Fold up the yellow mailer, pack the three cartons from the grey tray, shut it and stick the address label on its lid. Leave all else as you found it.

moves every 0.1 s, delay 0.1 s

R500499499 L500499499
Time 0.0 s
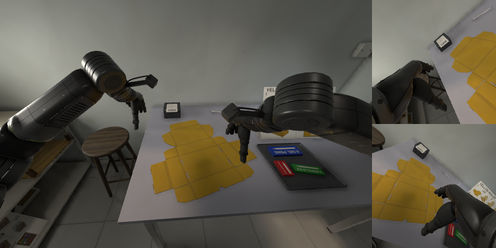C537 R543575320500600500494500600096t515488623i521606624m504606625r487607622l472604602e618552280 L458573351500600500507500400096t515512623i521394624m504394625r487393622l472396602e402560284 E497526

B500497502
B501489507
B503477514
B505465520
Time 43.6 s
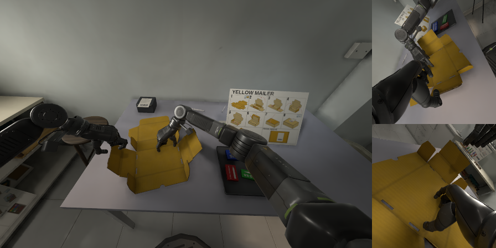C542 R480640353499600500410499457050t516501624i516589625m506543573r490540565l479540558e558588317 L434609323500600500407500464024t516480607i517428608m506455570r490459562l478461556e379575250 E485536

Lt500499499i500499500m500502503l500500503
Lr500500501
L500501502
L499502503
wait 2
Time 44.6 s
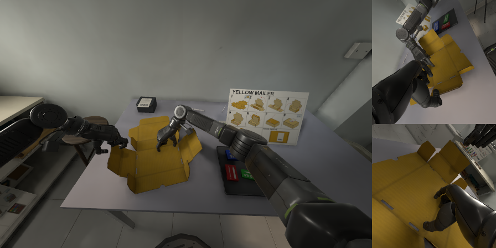C542 R480640353499600500410499457050t516501624i516589625m506543573r490540565l479540558e558588317 L435608323501600501409501459024t516480606i517426608m506457574r490459566l478461559e379575249 E485536

L515486490501479497500
L517491491501479498500t500501500
L520496492501479499500
L524502493499479499500
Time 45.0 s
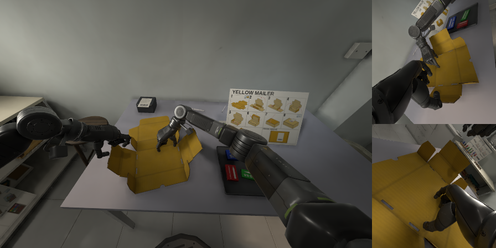C542 R480640353499600500410499457050t516501624i516589625m506543573r490540565l479540558e558588317 L441603319503600503424504435029t516484607i516423608m506457574r490459566l478461559e376573244 E485536

L527507494498479500500
L530513495497479500500
L531517496497479501500e511505521
L532519496497479501500
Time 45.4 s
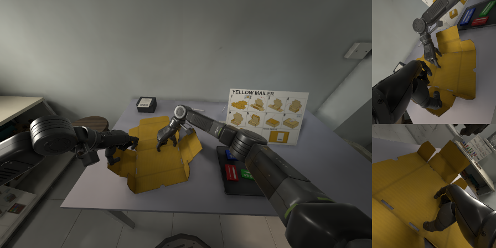C542 R480640353499600500410499457050t516501624i516589625m506543573r490540565l479540558e558588317 L451606317502600502444503417029t516484607i516423608m506457574r490459566l478461559e377574246 E485536

L532519496497478501500
L532518495497478501500
L532518495497478501500
L532519496497479501500
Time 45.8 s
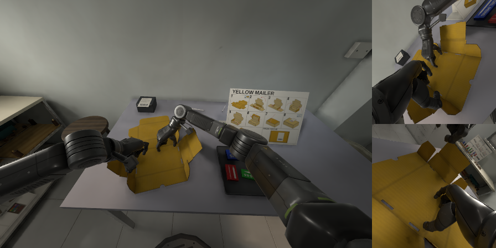C542 R480640353499600500410499457050t516501624i516589625m506543573r490540565l479540558e558588317 L463613314501600498469499405029t516484607i516423608m506457574r490459566l478461559e383578256 E485536

L532519496497479501500
L531522496496479501500
L531524495497479501500
L530531495502480502500
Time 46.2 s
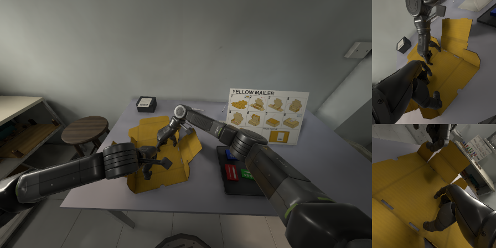C542 R480640353499600500410499457050t516501624i516589625m506543573r490540565l479540558e558588317 L474620312501600494496494400029t516484607i516423608m506457574r490459566l478461559e396584268 E485536

L529537494508482502500e539528514
L528543493512483502500e539531508
L526543493513485502500
L517531495509490501500
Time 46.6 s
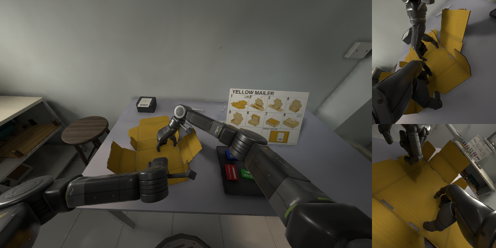C542 R480640353499600500410499457050t516502624i516589625m506543573r490540565l479540558e558588317 L485635310499600504520504402029t516484607i516423608m506457574r490459566l478461559e410595274 E485536

hold
L500502502
hold
hold
hold
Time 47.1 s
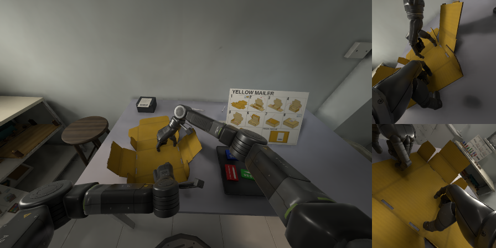C542 R480640353499600500410499457050t516502624i516589625m506543573r490540565l479540558e558588317 L489640309498599510526510404029t516484607i516423608m506457574r490459566l478461559e417601274 E485536

hold
L498501501
hold
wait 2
L501504502
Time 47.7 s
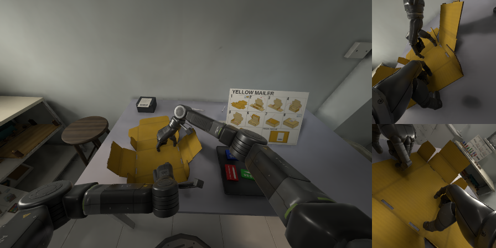C542 R480640353499600500410499457050t516502624i516589625m506543573r490540565l479540558e558588317 L488640309498599510526510404029t516484607i516423608m506457574r490459566l478461559e417601274 E485536

R503519499 L502508502
L502512503
R504519499 L500512504
L498508507
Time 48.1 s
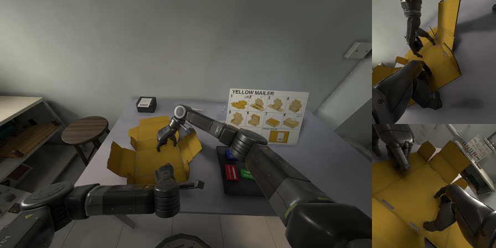C542 R480640353499600500410499457050t516502624i515589625m506543573r490540565l479540558e558588317 L489643310498599510526510404029t516484607i516423608m506457574r490459566l478461559e417602274 E485536

L496504510
L496501512
L496501513
L496501512
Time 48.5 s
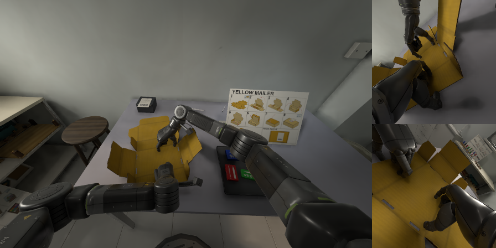C542 R480640353499600500410499457049t515502624i515590625m506543573r490540565l479540558e558588318 L488644312498600510526510404030t516485607i516423608m506457574r490459566l478461559e417602273 E485536

L496502511
L496500510t501496499e499495503
L496498509t501494498
L497494509
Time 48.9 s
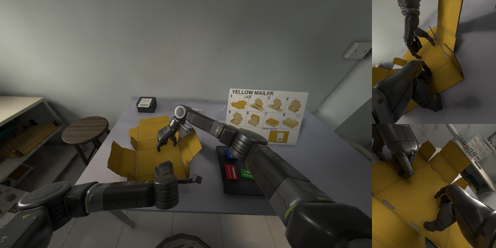C542 R480640354499600501410500457049t514502624i514590625m506543573r490540565l479540558e558588318 L488644314498600509525509404033t516488608i516423608m506457574r490459566l478461559e417601274 E485536

L497490509t500492497
L497486510t499492496
L496484512t498491496
L495482515t498491495
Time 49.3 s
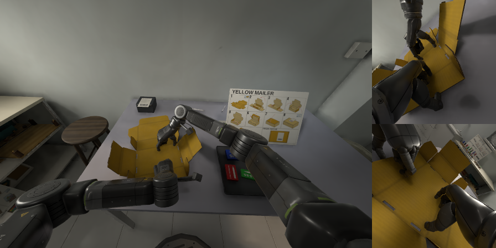C542 R480640354499600501410500457049t512503624i513590625m506543573r490540565l479540558e558588318 L488641314498600509525509404032t517487609i516423608m506457574r490459566l478461559e416600275 E485536

L494480518
L496484514t499499499
L497484511t500504502
L499480502t500505502e501489507
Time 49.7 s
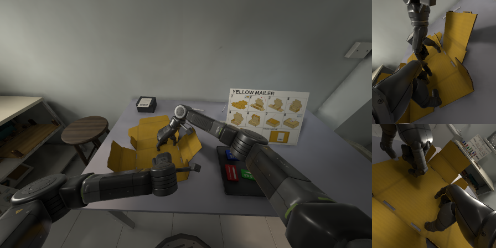C542 R480640353499600501410500457049t512502624i514590625m506543573r490540565l479540558e559588317 L486634319498599510526510404025t515479605i516423608m506457574r490459566l478461559e416596276 E485536

L502477491e503490507
L506490477e506499503
L509509468e508511497
L507530473
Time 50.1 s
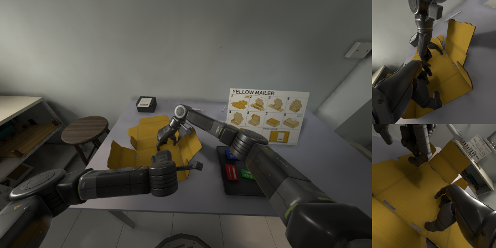C542 R480640353499600501410500457049t512502624i514590625m506543573r490540565l479540558e559588317 L487628315498599510526510404029t516484607i516423608m506457574r490459566l478461559e416593278 E485536

L504538485
L500530495
L500514499
hold
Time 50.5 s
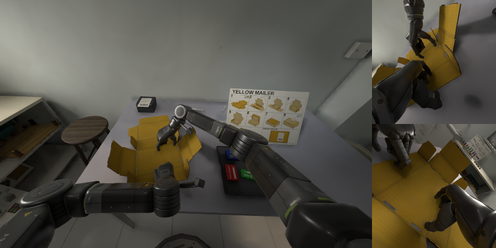C542 R480640353499600501410500457049t512502624i513590625m506543573r490540565l479540558e559588317 L489640309498599510526510404029t516484607i516423608m506457574r490459566l478461559e418600274 E485536

hold
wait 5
R503519498 L499504504500499500500
R502519499 L499508507
R502519501 L499512507
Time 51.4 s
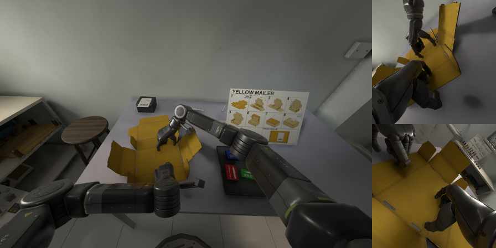C542 R480640353499600501410500457049t512502624i513590625m506543573r490540565l479540558e559588317 L489640309498599510526510404029t516484607i516423608m506457574r490459566l478461559e418601274 E485536

R502519502 L499512506
L497508507
L497504510e498496502
L496500513
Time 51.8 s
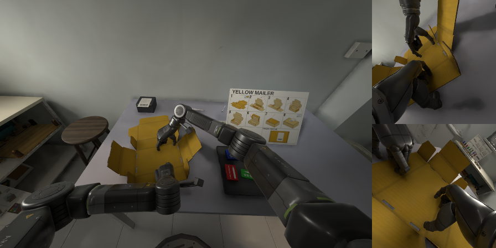C542 R480640354499600500410499456049t515502624i516590625m506543573r490540565l479540558e557587318 L489644312498599510527510404029t515484607i516423608m506457574r490459566l478461559e418602274 E485536

L497501513
L497501511t501500500
L497501510
L496499510t501497499
